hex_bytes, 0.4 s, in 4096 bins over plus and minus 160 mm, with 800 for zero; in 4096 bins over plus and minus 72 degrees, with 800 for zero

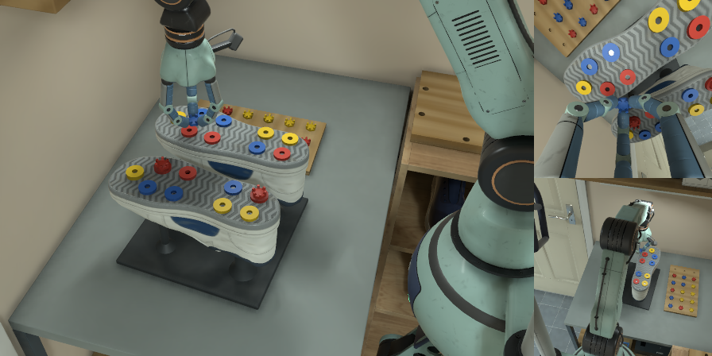R -119 644 816, 0 100 2, 9 2 -100, 18, tips 0 -17 147, 15 9 146, -14 9 147. Base. Camera 895, 1 70 72, 100 -1 0

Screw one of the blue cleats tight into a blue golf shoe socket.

4ECC278707FF7FB585FB1800800800800800800800800800800800800
